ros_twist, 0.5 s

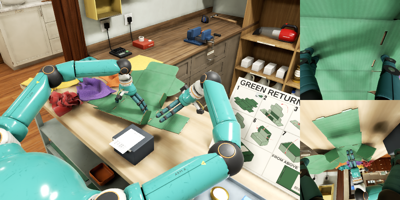R 632 -136 962, 9 64 -76, -99 16 2, 126, tips 0 -100 127, 12 102 129, -12 101 130. L 663 112 870, 15 2 -99, -1 100 1, 126, tips 0 85 140, 12 -90 138, -12 -85 140. Base. Camera -128 -489 1555, 71 44 -55, 51 -86 -2

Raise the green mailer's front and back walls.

right_twist: {linear: {x: 0.004, y: 0.068, z: -0.110}, angular: {x: 0.05, y: 0.01, z: 0.01}}
right_gripper: {position: 0.126}
right_thumb: {thumb_x: 0.000, thumb_y: 0.000, thumb_z: 0.000}
right_index: {index_x: 0.000, index_y: 0.000, index_z: 0.000}
right_middle: {middle_x: 0.000, middle_y: 0.000, middle_z: 0.000}
left_twist: {linear: {x: 0.000, y: 0.000, z: 0.000}, angular: {x: 0.00, y: 0.00, z: 0.00}}
left_gripper: {position: 0.126}
left_thumb: {thumb_x: 0.000, thumb_y: 0.000, thumb_z: 0.000}
left_index: {index_x: 0.000, index_y: 0.000, index_z: 0.000}
left_middle: {middle_x: 0.000, middle_y: 0.000, middle_z: 0.000}
cmd_vel: {linear: {x: 0.000, y: 0.000}, angular: {z: 0.000}}
